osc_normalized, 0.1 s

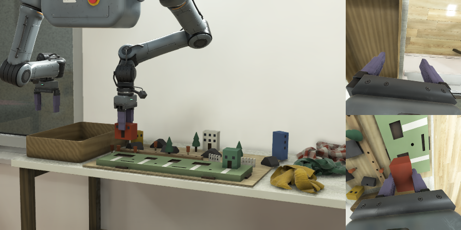R 203 -18 150, 0 0 -100, -100 7 0, 45. L 300 420 179, -1 0 -100, 11 99 0, 94. Base. Camera -1718 -1038 517, 91 39 -15, 39 -92 1

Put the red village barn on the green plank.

[-0.011, 0.010, -0.101, -0.004, -0.001, 0.030, 0.25, 0.000, 0.000, 0.000, 0.000, 0.000, 0.000, -1.00, 0.000, 0.000, 0.000]
